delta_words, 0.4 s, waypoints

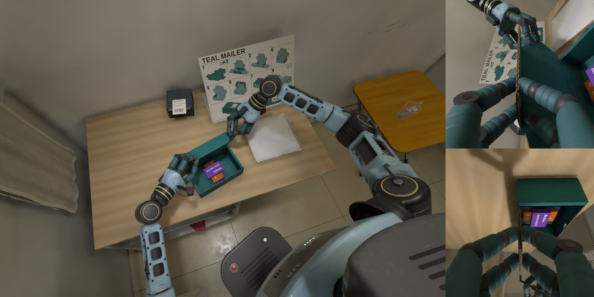R 33 745 428, -55 76 -35, 53 -1 -85, 0, tips 18 -5 130, 19 6 130, -19 6 130, -19 -5 130. L -114 699 297, 49 19 85, 21 92 -32, 0, tips 19 4 129, 19 -8 130, -19 -6 130, -19 6 129. Base. Camera 1701, -1 90 43, 100 1 0

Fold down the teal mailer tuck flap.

R right 0 tipaway 0t500528480i500458462m500459464r500540464 L down 26 near 2 tipaway 33 ccw 1 tipleft 21t500473480i500540465m500539465r500463468 B500500500
